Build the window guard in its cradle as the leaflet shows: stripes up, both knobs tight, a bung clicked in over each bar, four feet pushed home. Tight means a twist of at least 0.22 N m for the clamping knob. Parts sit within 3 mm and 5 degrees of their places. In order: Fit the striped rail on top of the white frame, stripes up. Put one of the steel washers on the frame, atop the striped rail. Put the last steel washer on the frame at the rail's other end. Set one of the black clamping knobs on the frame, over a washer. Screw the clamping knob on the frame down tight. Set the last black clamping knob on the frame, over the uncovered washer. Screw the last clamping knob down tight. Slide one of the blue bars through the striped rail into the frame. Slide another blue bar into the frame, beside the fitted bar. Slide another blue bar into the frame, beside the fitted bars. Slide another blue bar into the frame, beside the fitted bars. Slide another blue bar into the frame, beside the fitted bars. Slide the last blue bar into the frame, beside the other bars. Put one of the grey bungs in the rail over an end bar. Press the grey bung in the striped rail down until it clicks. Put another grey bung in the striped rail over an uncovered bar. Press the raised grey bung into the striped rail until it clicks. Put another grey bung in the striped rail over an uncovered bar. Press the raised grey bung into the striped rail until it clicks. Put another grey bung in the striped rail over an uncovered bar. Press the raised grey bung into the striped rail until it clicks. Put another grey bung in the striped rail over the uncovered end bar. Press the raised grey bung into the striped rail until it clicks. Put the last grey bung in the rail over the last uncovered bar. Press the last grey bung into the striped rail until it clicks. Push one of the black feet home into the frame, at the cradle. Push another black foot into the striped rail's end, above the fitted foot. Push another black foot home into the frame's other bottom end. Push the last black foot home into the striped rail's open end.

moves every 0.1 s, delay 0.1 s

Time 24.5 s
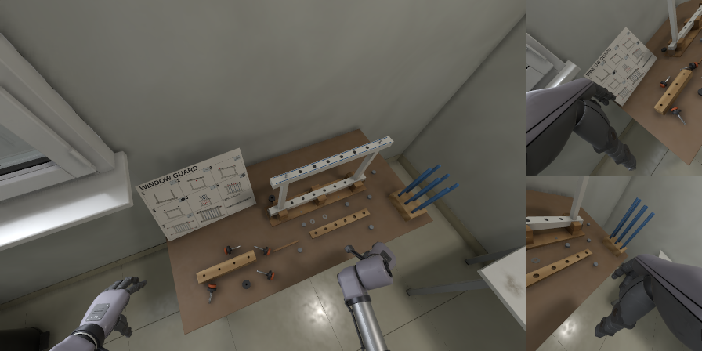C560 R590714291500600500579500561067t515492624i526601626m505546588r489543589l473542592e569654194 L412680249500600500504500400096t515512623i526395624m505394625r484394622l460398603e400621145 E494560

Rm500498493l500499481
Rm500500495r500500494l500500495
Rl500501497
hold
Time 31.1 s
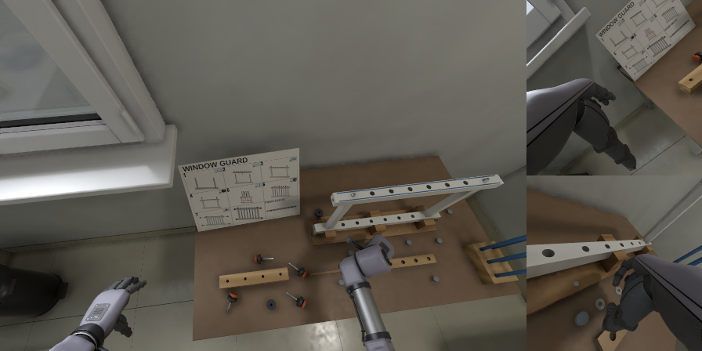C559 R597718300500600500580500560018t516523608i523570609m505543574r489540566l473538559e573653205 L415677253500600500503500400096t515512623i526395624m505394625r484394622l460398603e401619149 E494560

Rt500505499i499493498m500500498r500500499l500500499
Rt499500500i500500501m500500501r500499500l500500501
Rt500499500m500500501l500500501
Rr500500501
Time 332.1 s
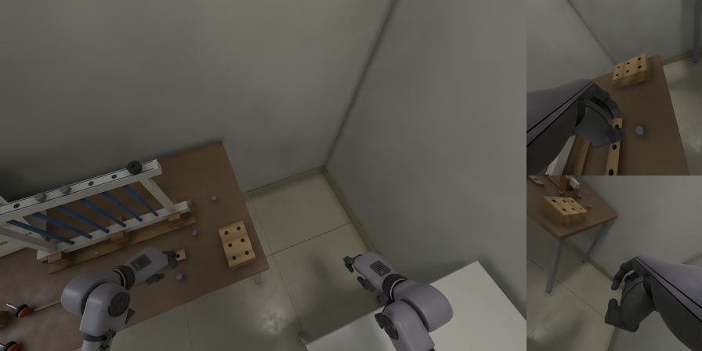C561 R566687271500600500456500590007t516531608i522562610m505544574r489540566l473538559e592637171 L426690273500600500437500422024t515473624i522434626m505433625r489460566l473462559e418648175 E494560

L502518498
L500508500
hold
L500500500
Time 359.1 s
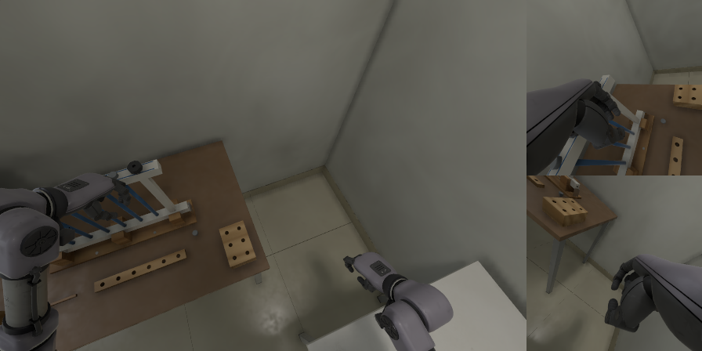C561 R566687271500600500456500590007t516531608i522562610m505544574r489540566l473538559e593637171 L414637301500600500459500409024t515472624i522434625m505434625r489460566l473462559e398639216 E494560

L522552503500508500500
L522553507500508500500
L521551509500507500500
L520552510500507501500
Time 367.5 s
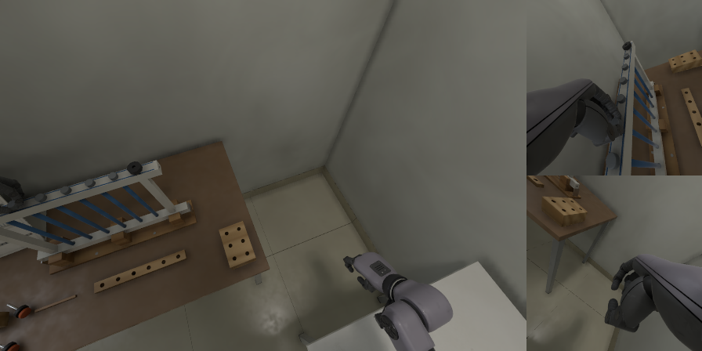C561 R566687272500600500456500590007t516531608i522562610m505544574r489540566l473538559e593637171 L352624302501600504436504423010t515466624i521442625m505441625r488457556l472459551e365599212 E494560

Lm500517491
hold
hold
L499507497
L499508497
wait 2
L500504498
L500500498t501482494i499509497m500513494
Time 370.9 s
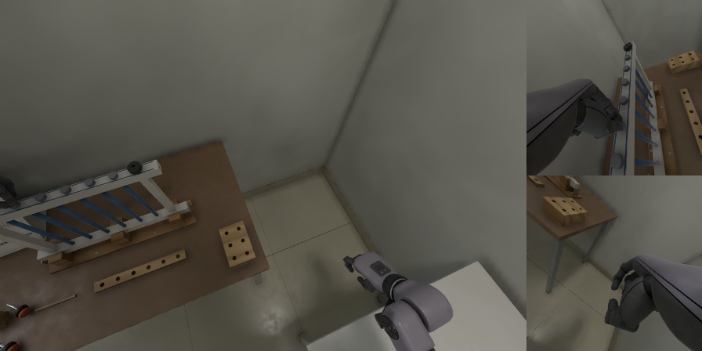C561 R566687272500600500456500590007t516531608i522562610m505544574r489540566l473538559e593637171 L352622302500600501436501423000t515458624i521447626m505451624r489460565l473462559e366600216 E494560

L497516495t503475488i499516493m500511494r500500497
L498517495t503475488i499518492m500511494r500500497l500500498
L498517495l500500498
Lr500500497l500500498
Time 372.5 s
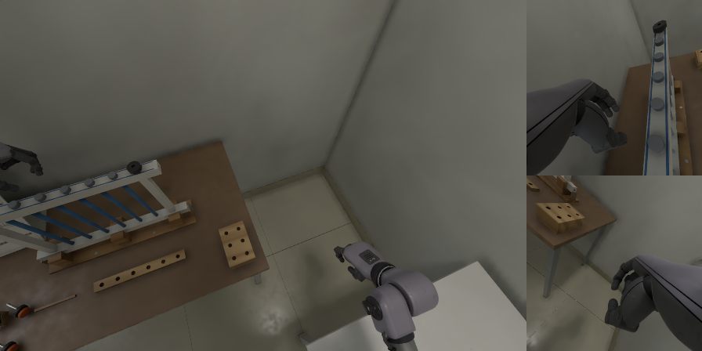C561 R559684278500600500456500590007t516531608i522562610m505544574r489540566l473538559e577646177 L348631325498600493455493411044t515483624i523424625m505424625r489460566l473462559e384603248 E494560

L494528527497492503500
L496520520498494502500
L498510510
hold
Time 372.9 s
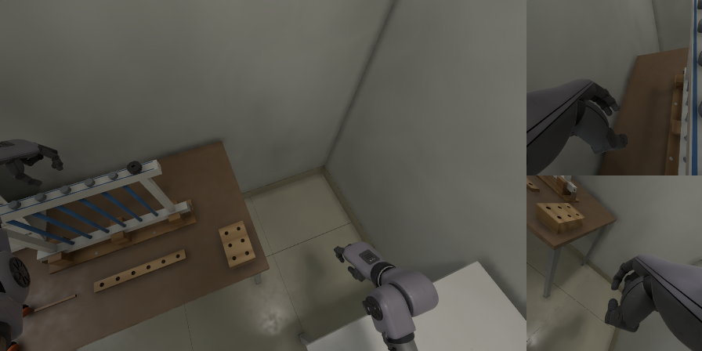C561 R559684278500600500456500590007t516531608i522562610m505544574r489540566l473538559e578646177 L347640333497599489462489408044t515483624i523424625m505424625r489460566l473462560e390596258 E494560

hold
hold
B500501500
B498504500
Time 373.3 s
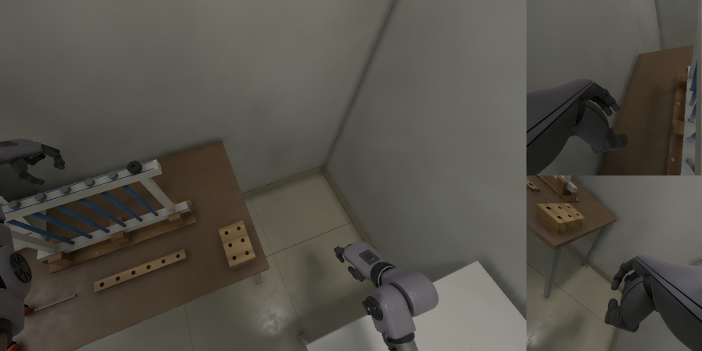C561 R559684278500600500456500590007t516531608i522562610m505544574r489540566l473538559e578646177 L347640333496599490462489408044t515483624i523424625m505424625r489460566l473462560e390597257 E494560

L499500500 B495511500
R499501499 B490519500
B486528500
B483536500
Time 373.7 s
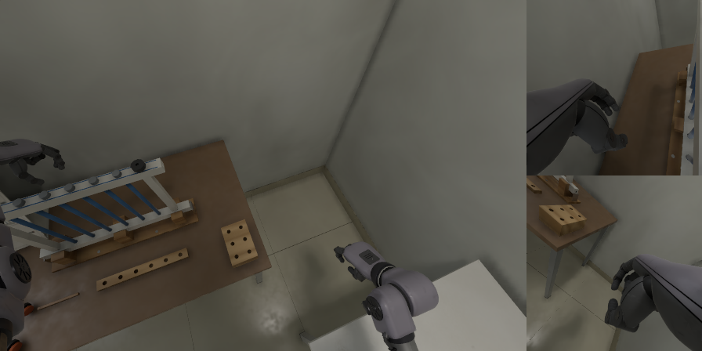C559 R559683277500600500455500589007t516531608i522562610m505544574r489540566l473538559e578645176 L345640329496599490464489407044t515483624i523424625m505424625r489460566l473462560e389596254 E494560

B480542500
B477548500
B473554500
B471560500
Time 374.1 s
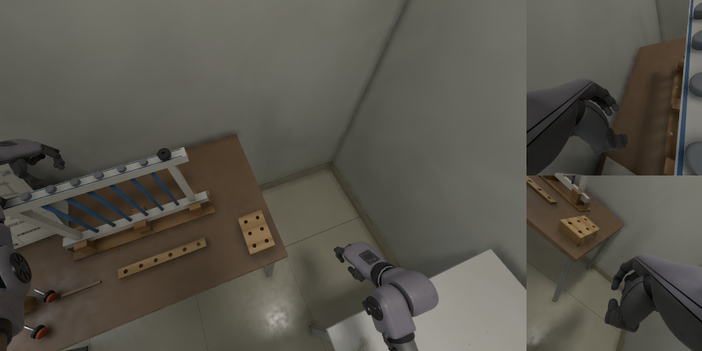C560 R554682274500600500456500590007t516531608i522562610m505544574r489540566l473538559e572645173 L342639329496599490462489408044t515483624i523424625m505424625r489460566l473462560e385595253 E494560

B470562500
B469564500
B467567500
B467568500
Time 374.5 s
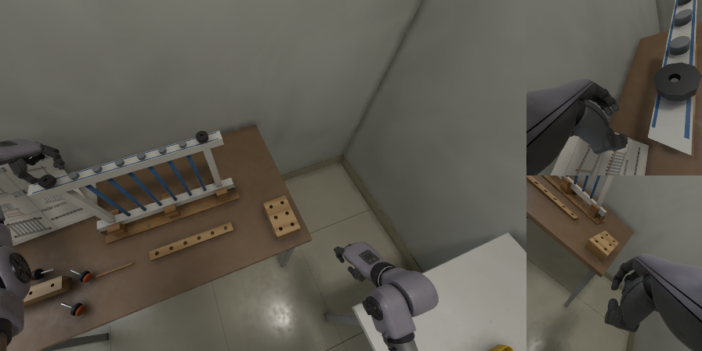C560 R558687279500600500455500589007t516531608i522562610m505544574r489540566l473538559e574649176 L345643333496599490463489408044t515483624i523424625m505424625r489460566l473462560e386600255 E494560

B467568500
B468566500
B470562500
B472558500
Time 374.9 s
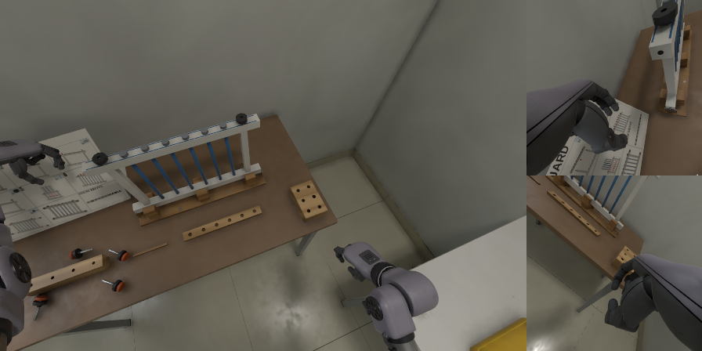C560 R553685273500600500455500590007t516531608i522562610m505544574r489540566l473538559e572647173 L340641328496599490463489408044t515483624i523424625m505424625r489460566l473462560e384597253 E494560

B473555500
B476549500
B478544500
B482537500
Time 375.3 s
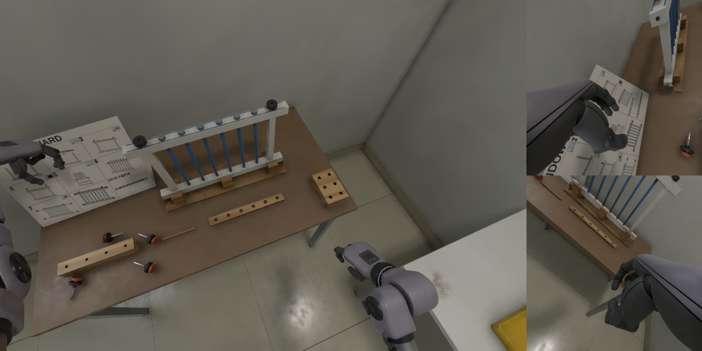C560 R557680276500600500454500589007t516531608i522562610m505544574r489540566l473538559e576642174 L344636328496599490464489407044t515483624i523424625m505424625r489460566l473462560e387593252 E494560

B486528500
B490520500
B494512500
hold
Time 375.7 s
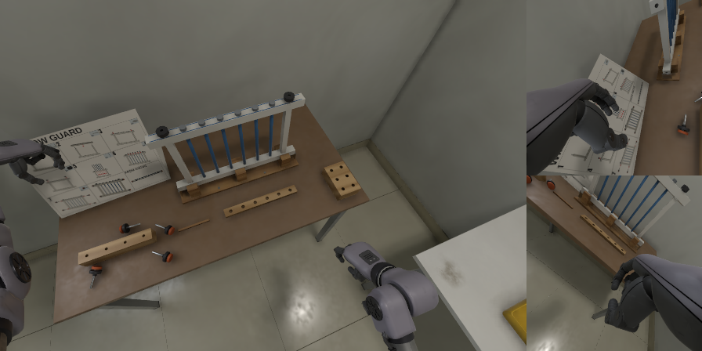C561 R560687272500600500457500590007t516531608i522562610m505544574r489540566l473538559e577649170 L349643330496599490461489408044t515483624i523424625m505424625r489460566l473462560e391599253 E494560

hold
hold
hold
hold
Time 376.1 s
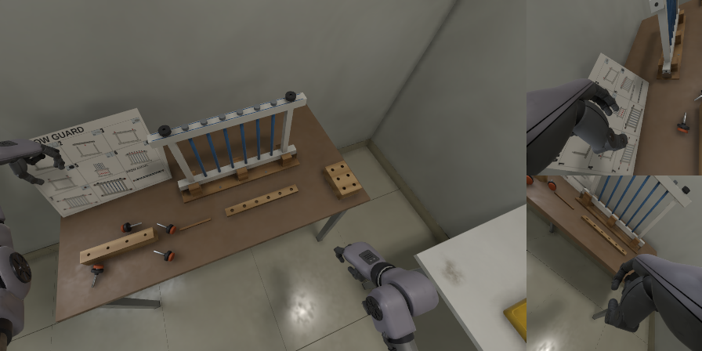C560 R562687273500600500457500590007t516531608i522562610m505544574r489540566l473538559e579649172 L350643331496599490461489408044t515483624i523424625m505424625r489460566l473462560e392599254 E494560

hold
hold
L505511497499497500500
L511523494497493501500
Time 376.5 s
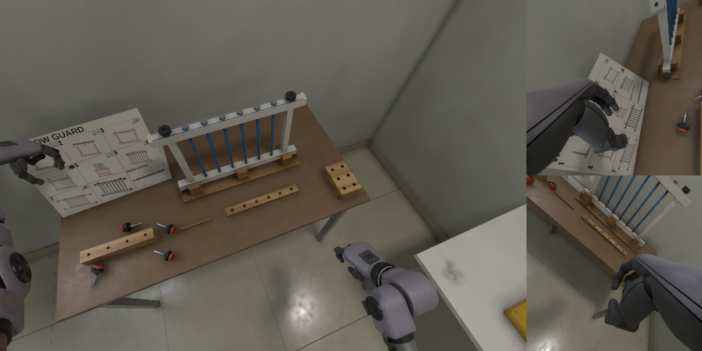C560 R562687272500600500457500590007t516531608i522562610m505544574r489540566l473538559e579649171 L350643330496599490461489408044t515483624i523424625m505424625r489460566l473462560e392601253 E494560

L518537491496489501500
L520542491496487501500
L521546490495485501500
L521545490495485501500
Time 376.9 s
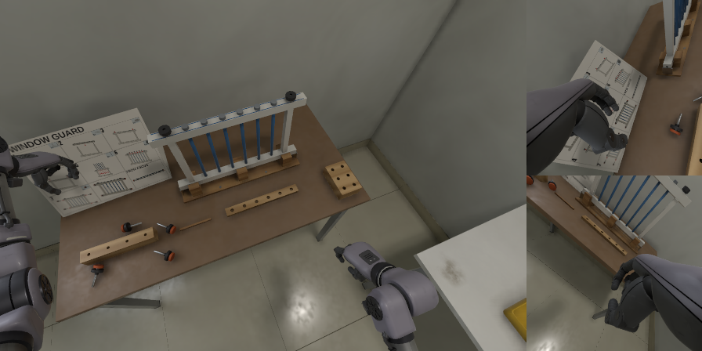C560 R562687272500600500457500590007t516531608i522562610m505544574r489540566l473538559e579649172 L358660326497598483480482404044t515483624i523424625m505424625r489460566l473462560e396618245 E494560

L521546490494484501500
L521547491494484500500
L520546492494484500500
L519546491494484500500
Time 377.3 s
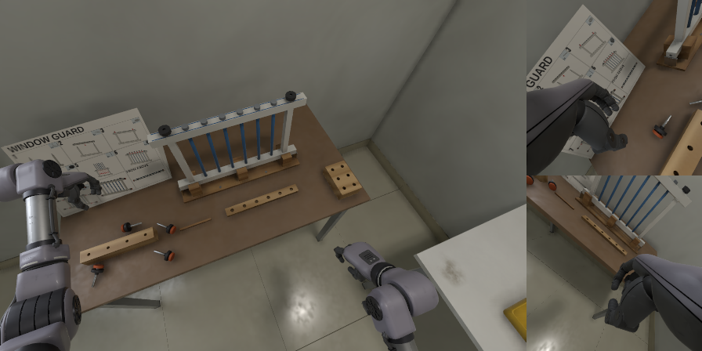C561 R562687272500600500457500590007t516531608i522562610m505544574r489540566l473538559e579649172 L365676322500597475499475403044t515483624i523424625m505424625r489460566l473462560e404629241 E494560

L516544491494485500500
L512541491495486499500
L507532493496489499500
L503521495497492500500
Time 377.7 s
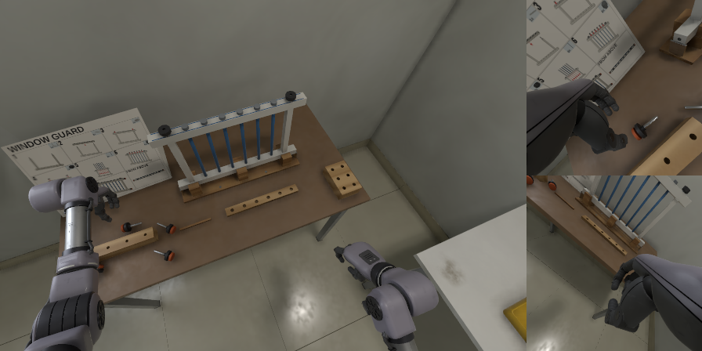C561 R562687272500600500457500590007t516531608i522562610m505544574r489540566l473538559e579649172 L372695318508594468521467408044t515483624i523424625m505424625r489460566l473462560e410634240 E494560

L501510498
L500503499
hold
hold
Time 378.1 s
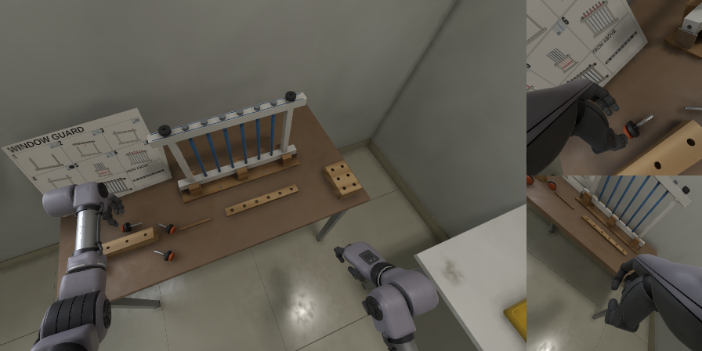C560 R562687272500600500457500590007t516531608i522562610m505544574r489540566l473538559e579649172 L372698317509594467524466409044t515483624i523424625m505424625r489460566l473462560e411634240 E494560

hold
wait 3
L501500501
hold
hold
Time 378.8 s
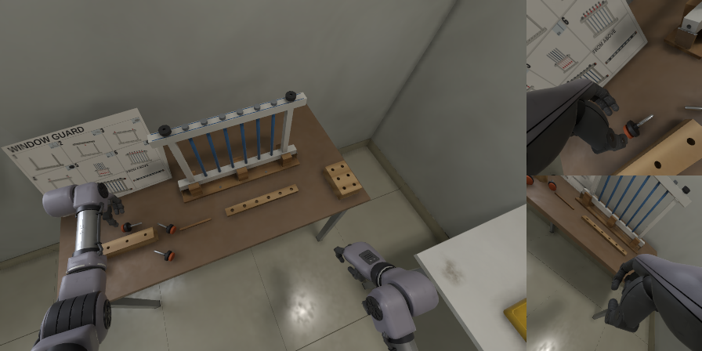C560 R562687272500600500457500590007t516531608i522562610m505544574r489540566l473538559e579649172 L372698317509594467524466409044t515483624i523424625m505424625r489460566l473462560e411634241 E494560

hold
L502511496500499500500
L504521492
L506528489500499500500
L504526490
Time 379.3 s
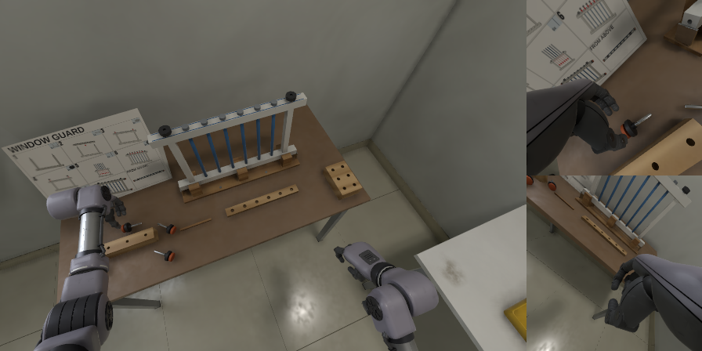C560 R562687272500600500457500590007t516531608i522562610m505544574r489540566l473538559e579649171 L374704315509594467525466409044t515483624i523424625m505424625r489460566l473462560e412636239 E494560

L503520493
L501513496
hold
L500502499
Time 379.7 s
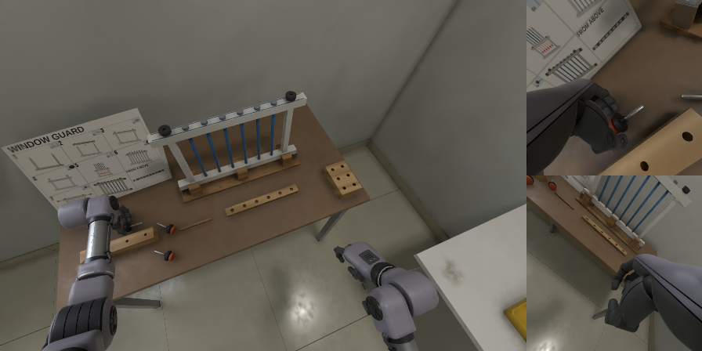C560 R562687272500600500457500590007t516531608i522562610m505544574r489540566l473538559e579649172 L374710313509594467525466409044t515483624i523424625m505424625r489460566l473462560e413637238 E494560

hold
Lt500496500i500502500m500503500
Lt500495500i500504500m500504500
Lm500504500
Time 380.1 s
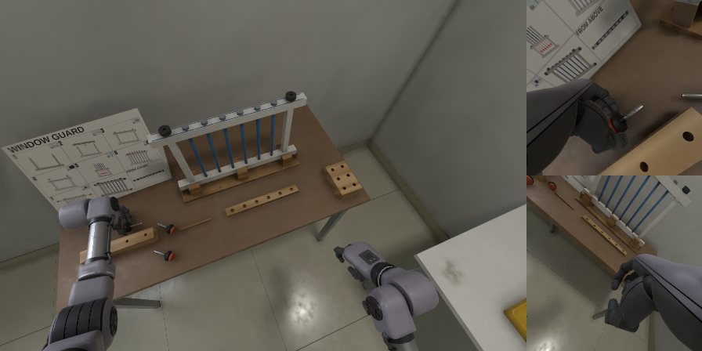C560 R562687272500600500457500590007t516531608i522562610m505544574r489540566l473538559e579649171 L374710313509594467525466409039t515480624i523426625m505426625r489460566l473462560e413637238 E494560

Lt500496500i500504500m500504500
Lt500497500i500504500m500504500
Lt500497500m500504500
Lt500501500i500499500m500504500
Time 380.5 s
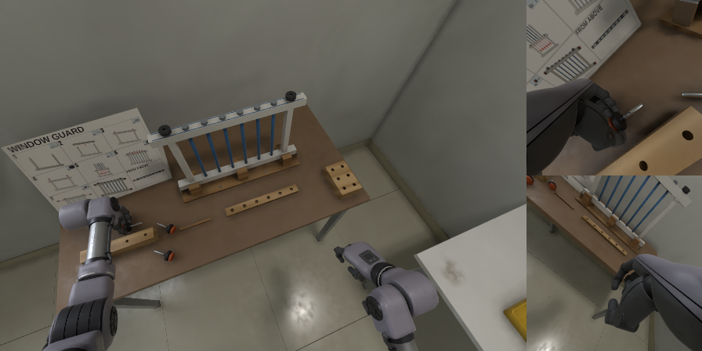C560 R562687272500600500457500590007t516531608i522562610m505544574r489540566l473538559e579649171 L374710313509594467525466409032t515477624i523430625m505431625r489460566l473462560e413637238 E494560

Lm500504500
Lm500502500
Lt501488498i500505499m500503499r500500499l500500499
Lt502477494i499511498m500507497r500500497l500500497
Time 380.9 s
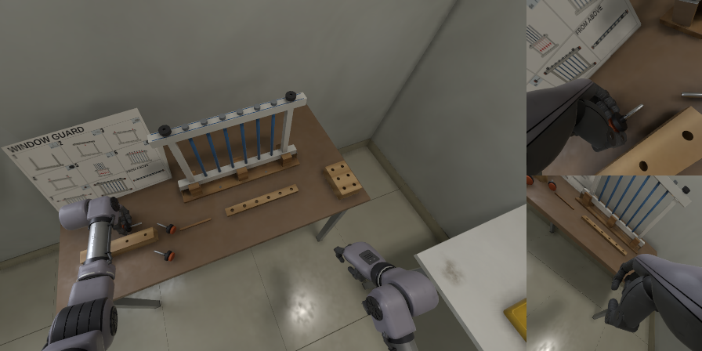C560 R562687272500600500457500590007t516531608i522562610m505544574r489540566l473538559e579649171 L374710313509594467525466409032t515478624i523429625m505433625r489460566l473462559e413637238 E494560

Lt502470491i499514497m500511495
Lt502473492m500512495r500500497
Lt502477493m500511496r500500497l500500498
Lt503479493r500500497l500500498
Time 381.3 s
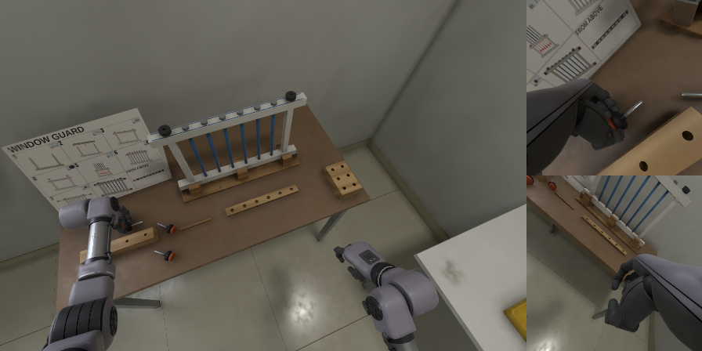C560 R562687272500600500457500590007t516531608i522562610m505544574r489540566l473538559e579649171 L374710313509594467525466409026t514473624i523430625m505434624r489460562l473462556e413637238 E494560

Lt503478493r500500497l500500498
Li499514497r500499497l500500498
L500496502t504477492i499514496m500511496l500499498
L499488505t504476492r500499498l500499498
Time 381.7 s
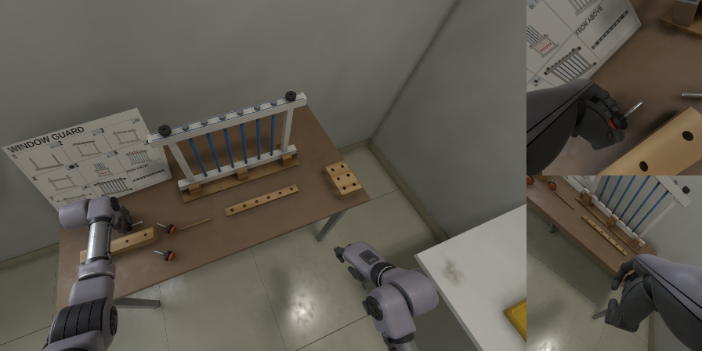C560 R562687272500600500457500590007t516531608i522562610m505544574r489540566l473538559e579649171 L374710313509594467525466409026t514473624i522431625m505434624r488459559l473462554e413637238 E494560

L504482513503499501500t504475492i499515496r500499498l500499498
L512483522506498502500
L523488530508498504500
L529489535510497505500r500499499l500499499
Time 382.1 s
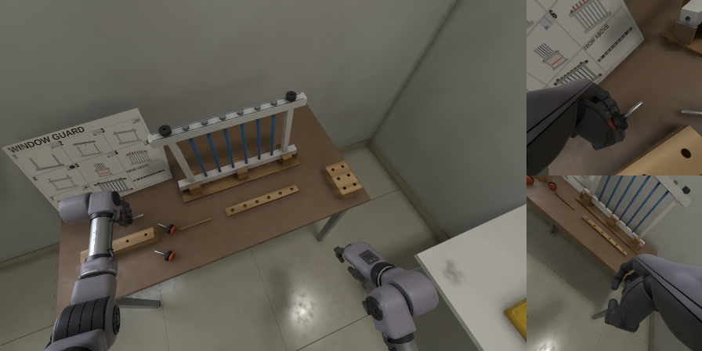C560 R562687272500600500457500590007t516531608i522562610m505544574r489540566l473538559e579649171 L379704321507596474528473408026t515473624i522431625m505435624r488458557l473461552e416637239 E494560

L533491538512497505500
L534494536511497505500
L535496533510497505500
L536496530510498505500
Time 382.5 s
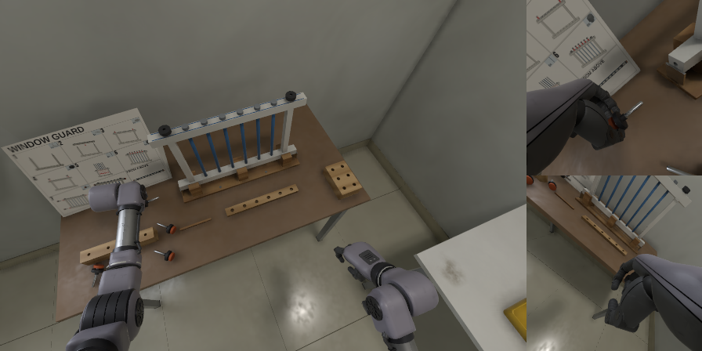C560 R562687272500600500457500590007t516531608i522562610m505544574r489540566l473538559e579649172 L394701337500600491534491406026t515473624i522431625m505435624r488458556l472460551e427639243 E494560

L532497524509498505500
L524499515506498504500
L515500508504499502500
hold
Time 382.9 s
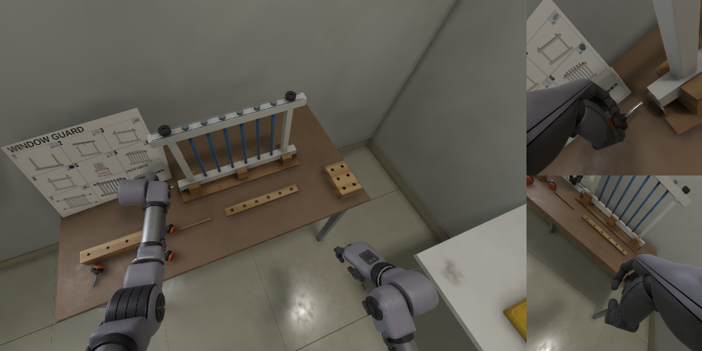C560 R562687272500600500457500590007t516531608i522562610m505544574r489540566l473538559e579649172 L403700343496600498536500407026t515473624i522431625m505435624r488458556l472460551e436639245 E494560

hold
hold
L500500500
hold
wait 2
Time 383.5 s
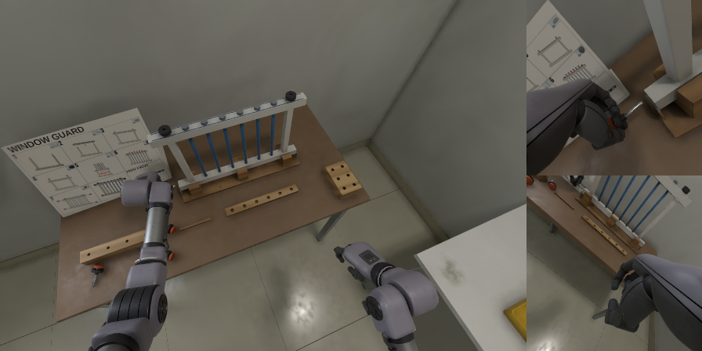C560 R562687272500600500457500590007t516531608i522562610m505544574r489540566l473538559e579649171 L403700343496600499535500406026t515473624i522431625m505435624r488458556l472460551e436640244 E494560

L502500500500502500500
L504500501500504500500
L505499501500505500500
L505499501500504500500
L505499501500504500500
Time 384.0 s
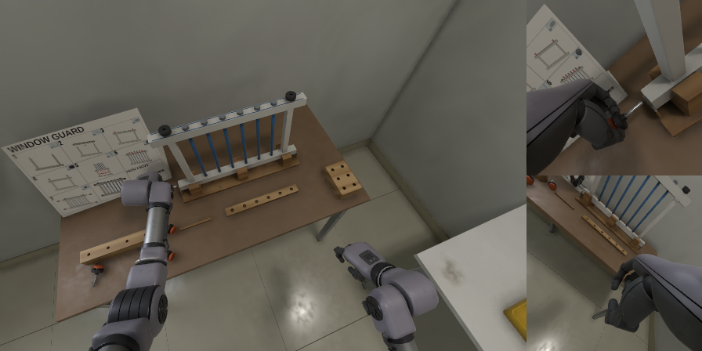C560 R562687272500600500457500590007t516531608i522562610m505544574r489540566l473538559e579649172 L404700344496600499530500405026t515473624i522431625m505435624r488458556l472460551e436640244 E494560

L506499502500503500500
L506499503500502500500
L506500503
L504500502
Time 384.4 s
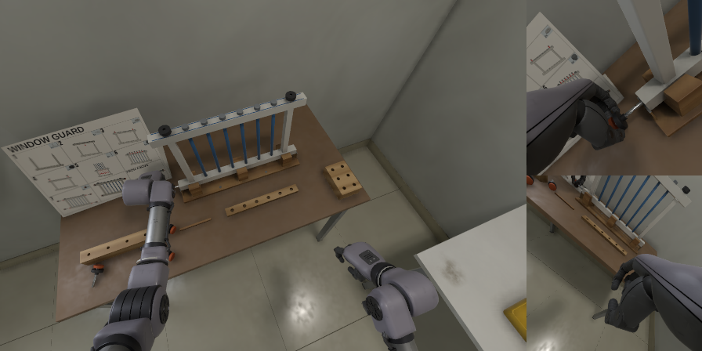C561 R562687272500600500457500590007t516531608i522562610m505544574r489540566l473538559e579649172 L407700345496600499527500404026t515473624i522431625m505435624r488458556l472460551e437640245 E494560

hold
hold
hold
L506500502
L512500505
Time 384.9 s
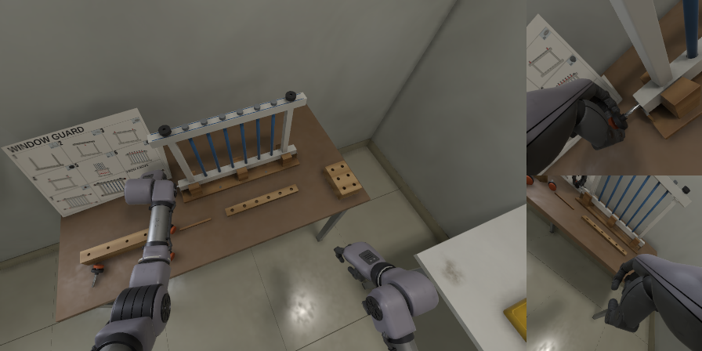C560 R562687272500600500457500590007t516531608i522562610m505544574r489540566l473538559e579649172 L408700345496600499527500404026t515473624i522431625m505435624r488458556l472460551e438640245 E494560

L517500506
L516500506
L513500505
L510500504
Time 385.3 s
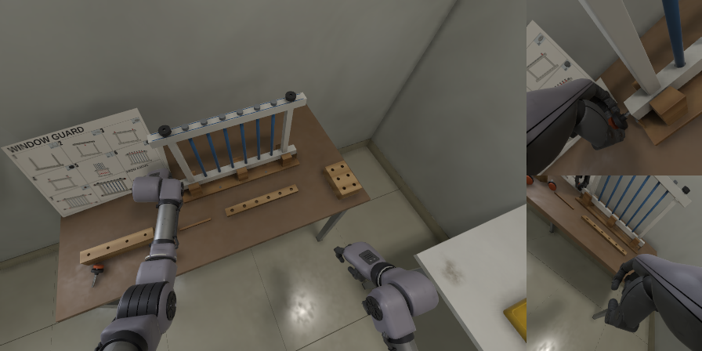C560 R562687272500600500457500590007t516531608i522562610m505544574r489540566l473538559e579649171 L414700347496600499527500404026t515473624i522431625m505435624r488458556l472460551e442639247 E494560

L507500503
L505500502
hold
hold
